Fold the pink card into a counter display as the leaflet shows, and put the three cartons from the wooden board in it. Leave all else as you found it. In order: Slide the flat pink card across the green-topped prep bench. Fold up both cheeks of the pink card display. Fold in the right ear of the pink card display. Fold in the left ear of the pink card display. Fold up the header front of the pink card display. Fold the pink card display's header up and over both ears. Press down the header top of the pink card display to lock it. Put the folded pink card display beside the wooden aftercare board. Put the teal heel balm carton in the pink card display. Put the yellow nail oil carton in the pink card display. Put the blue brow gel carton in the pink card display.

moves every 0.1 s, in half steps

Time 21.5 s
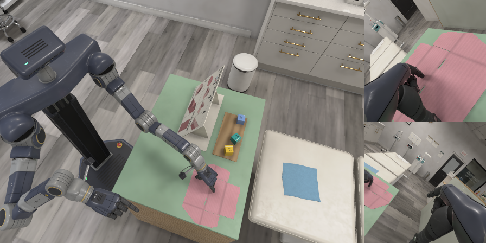C559 R449724292540591486586458471072t515488623i515605624m506544574r490540567l479539559e346735287 L533799334501600499424501565068t515511623i515402625m506456574r490460567l479461559e456759404

L431506539502504502500t501501500i501507502
L422508543502504502500
L420508542502504502500
L420508542
L422508543504504503500i501505501
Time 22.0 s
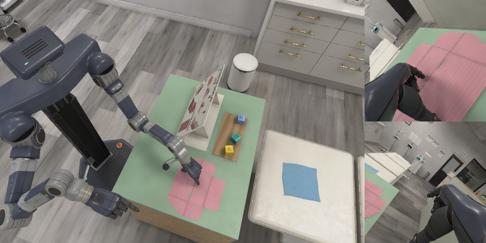C559 R449724292540591486586458471072t515488623i515605624m506544574r490540567l479539559e346735287 L513799344502600498426502567068t515513623i515403626m506456574r490460567l479461559e442776415

L422508543
L419508544503504505500
L419508544503504505500i500504501
L420508542502504502500
L420508542502504502500
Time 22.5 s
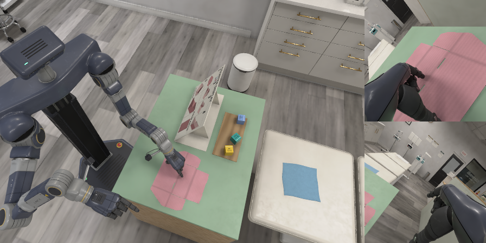C559 R449724292540591486586458471072t515488623i515605624m506544574r490540567l479539559e346735287 L492799355502600498428502569068t515512623i515402626m506456574r490460567l479461559e428785426

L420508542503504505500
L420508542504504503500i501503500
L421508545504504503500t501500499
L421508545502504502500
L424508539502504502500t501500499i501504501
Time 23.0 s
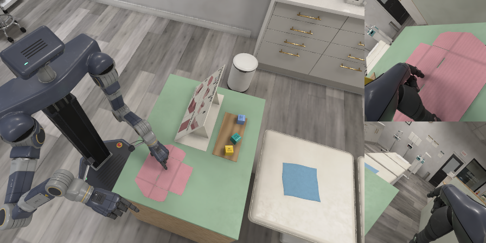C559 R449724292540591486586458471072t515488623i515605624m506544574r490540567l479539559e346735287 L474799365501600499430502571068t515511623i515401625m506456574r490460567l479461559e414789439

L438508532t502498501
L458508524502502502500t502497501i501505501
L479508514t502496502i501506502
L491508506502502502500t502496501i501507502
Lt502499500
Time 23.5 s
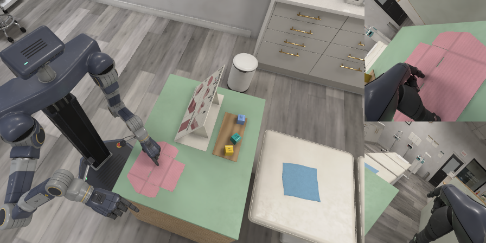C559 R449724292540591486586458471072t515488623i515605624m506544574r490540567l479539559e346735287 L462799370501600499431501573064t515508624i516402626m506456574r490460567l479461559e408789445

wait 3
Li500506501
L498508502
Li500505501
hold
hold
Lt502499500
hold
hold
Li501504501
L495508503
L486508509502502500500t503499501
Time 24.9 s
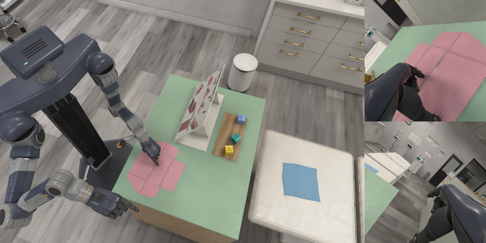C559 R449724292540591486586458471072t515488623i515605624m506544574r490540567l479539559e346735287 L462799370501600499432501573064t515508623i515402626m506456574r490460567l479461559e408789445

L479508514
hold
L492508507t502500500
Lt501501499
hold
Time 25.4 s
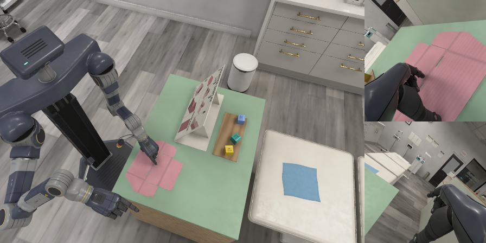C559 R449724292540591486586458471072t515488623i515605624m506544574r490540567l479539559e346735287 L460799372501600500432501573063t517507624i516401626m506456574r490460567l479461559e406788447

Li501504501
Lt501500500
Li500503500
hold
Lt501500500
Lt501500500i500504501
Li500505501
Li500506502
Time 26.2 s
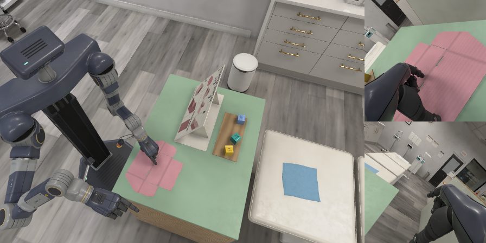C559 R449724292540591486586458471072t515488623i515605624m506544574r490540567l479539559e346735287 L460799372501600500432501574064t516507623i515401625m506456574r490460567l479461559e406788447

hold
Li500507502
Lt502500500i501507501
Li501506501
hold
Lt502500500
hold
hold
hold
hold
hold
hold
Li500506501
hold
Li500507501
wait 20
R499504506500496500500t500503501i500497501 L499490506
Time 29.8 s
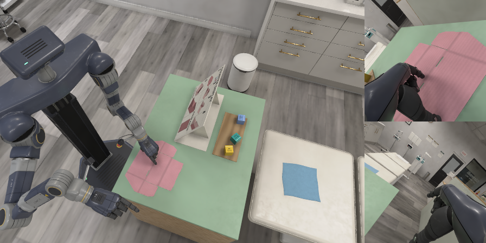C559 R449724292540591486586458471072t515488623i515605624m506544574r490540567l479539559e346735287 L460799372501600499432501574064t517508623i515402625m506456574r490460567l479461559e406788447

R498510508500494502500t500504501i500496501 L500472508502504502500t502495502i501512503
R500516510500490502500i500493502r500500499 L511466515498520500500t498498502i500502501
R499524514497484504500t500510503i500485503m500500498r500500498l500500499 L519476524496536499500t497493501i499499499
R497546526497472505500t500504501i500496501m500499500r500501500l500500501 L526488534496548499500t497489501i499499499m500500499r500500499
R497568536496458509500t500512502i500490501m500500498r500501498l500500499 L529496537494552499500t498498500i499494498m500501500
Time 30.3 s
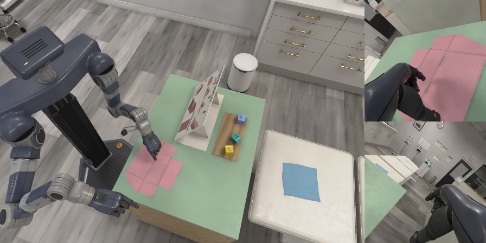C559 R449732296539592491590460485057t515496625i515593627m506544573r490540565l479539559e344740289 L463793377500600498452502588053t516501625i515409627m506456574r490460566l479461559e408789444

R497582542496450511500t500500499i500503498m500500501r500500501l500500501 L529502539494554501500t499497500i500499499m500501500
R499588545496448511500t500504499i500496498e490536518 L529504539494554501500t500497497i500503496m500500501
R499590545496446511500t500504497i500500498e497532516 L529502539494554499500t500491491i500510490
R496590546496444511500t500508492i500495495e509530514 L529502539494554499500t500490486i501512483
R496590548495444513500t500510488i500495493e520526512 L529504537494554499500t501490484i501511485
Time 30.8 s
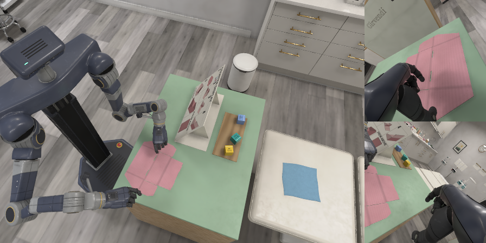C559 R448754307531595503591470527049t515503624i516590625m506544574r490540566l478539560e342751294 L470794386498600493497507600042t515492620i515415620m506457575r490460566l479461559e417788437

R498588547494446511500i500491487e526518512 L529504537494554499500t501488489i501510491
R499580543494450509500t500505490i501491486 L524506530494546499500t501490495i500503499e554488497
R498572538496454509500t501505492i500496492 L518510522496538499500t500493497i501504498m500500498r500500499l500500499e548492526
R496574538496454511500t500506494i500497495 L510520519498526500500t501497500i501505500m500500499r500500501l500500501e533494538
R497582542496450511500t500505497i500496499 L507532514500512500500l500500501
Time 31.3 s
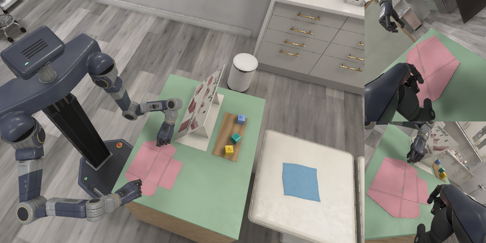C559 R447779319516598511567481572030t516516607i516579609m506544574r490540566l478539560e350754296 L477797394495599489540512591021t516478606i517427607m506456574r490460565l478461559e430786440

R497584542496452511500t500504499 L503534507t500499500m500500501r500500501
R499576535496458509500t501505500i501495500 L500528502t500499500i500501500
R499564524497470505500i501495500 L498518502t500497499i500504499m500500499r500500499l501500499
R497554514498486502500i501495500 L498508502t501492497i502509496m500500497r500500497l501500497
R497542505t500502500i500497500e503508507 Lt501499500i500499500m500500501r499500500l501500500
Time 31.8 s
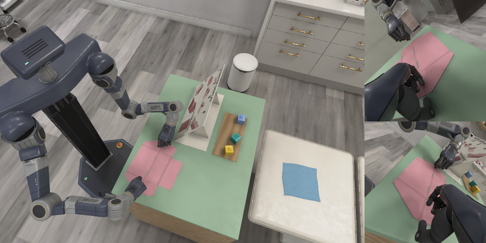C559 R447799328505599511541487590020t517522607i517571608m506544574r490540566l478539560e361757300 L478803395495599489542512590014t517474605i518434607m506456573r490460565l479461559e429786441

R498530500 Lm500500501r500500501l500500501
R498516498t500501500 Lt500504502m500500502
Rt500500499i500498499 Lt500504502
R500502502t500503499i501495498m500500498r500500498l501500498 Lt500504502
R500502502t500501500i500501500m500500501r499500500l501500500
